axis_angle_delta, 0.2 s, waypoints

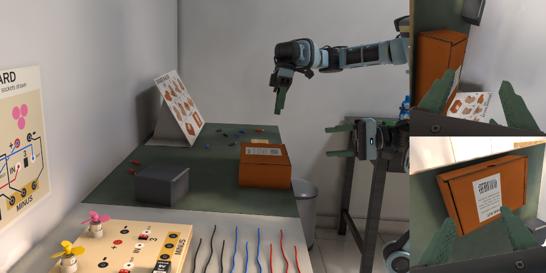R 529 -109 980, 11 47 -88, -8 88 46, 59. L 392 97 926, 99 2 -14, 14 1 99, 60. Base. Camera 616 1207 1232, 12 -96 -26, -99 -13 1

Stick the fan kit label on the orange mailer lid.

done
